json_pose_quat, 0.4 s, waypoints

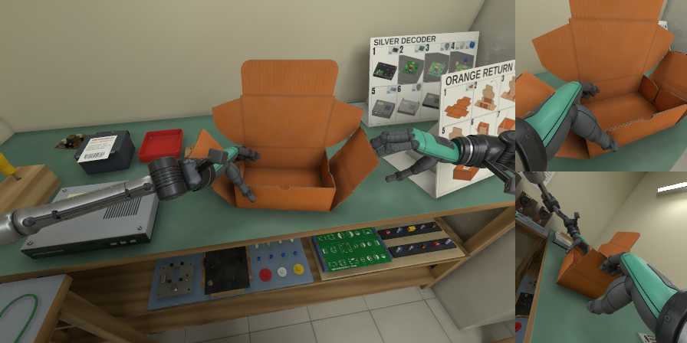R 563 -225 108, 8 69 -72, 7 72 69, 70, tips 15 4 124, 21 89 125, 4 90 125, -12 90 121, -28 91 108. L 541 73 70, 19 -63 -75, -98 -4 -21, 96, tips 15 15 122, 21 -109 123, 4 -109 124, -13 -110 120, -29 -108 100. Base. Head 7 34. Camera 153 10 454, 72 10 -68, 12 -99 -2
{"right": {"position": [0.563, -0.225, 0.108], "rotation": [0.022, 0.047, 0.926, 0.374], "gripper": 0.070, "thumb": [0.015, 0.004, 0.124], "index": [0.021, 0.089, 0.125], "middle": [0.004, 0.090, 0.125], "ring": [-0.012, 0.090, 0.121], "little": [-0.028, 0.091, 0.108]}, "left": {"position": [0.541, 0.073, 0.070], "rotation": [0.161, 0.650, -0.672, 0.315], "gripper": 0.096, "thumb": [0.015, 0.015, 0.122], "index": [0.021, -0.109, 0.123], "middle": [0.004, -0.109, 0.124], "ring": [-0.013, -0.110, 0.120], "little": [-0.029, -0.108, 0.100]}, "base": [0.000, 0.000, 0.000], "head": [0.120, 0.601]}

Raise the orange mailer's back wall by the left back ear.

{"right": {"position": [0.560, -0.133, 0.111], "rotation": [0.023, 0.045, 0.913, 0.405], "gripper": 0.071, "thumb": [0.015, 0.003, 0.124], "ring": [-0.013, 0.090, 0.121]}, "left": {"position": [0.542, 0.072, 0.065], "rotation": [0.173, 0.652, -0.669, 0.312], "thumb": [0.015, 0.013, 0.122], "index": [0.021, -0.110, 0.122], "ring": [-0.022, -0.112, 0.119], "little": [-0.022, -0.098, 0.104]}, "head": [0.118, 0.601]}
